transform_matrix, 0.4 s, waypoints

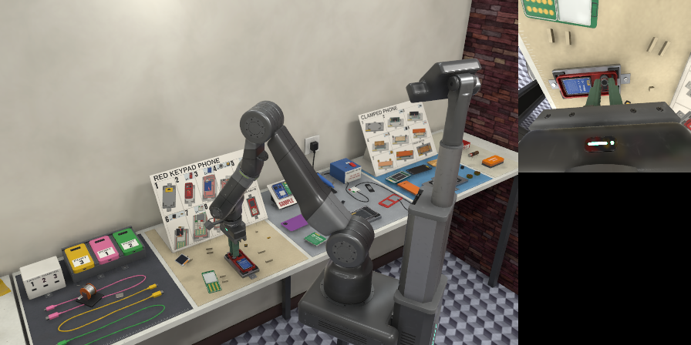R 501 -26 863, 0 0 -100, 89 -46 0, 13. Base. Camera -327 1117 1931, 47 -75 -47, -86 -51 -3
matrix: 0.456 0.890 -0.002 0.501 0.890 -0.456 -0.004 -0.026 -0.004 0.000 -1.000 0.863; gripper: 0.013
base: 0.000 0.000 0.000

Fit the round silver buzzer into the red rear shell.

matrix: 0.455 0.890 -0.002 0.500 0.890 -0.455 -0.003 -0.026 -0.004 0.000 -1.000 0.854; gripper: 0.010
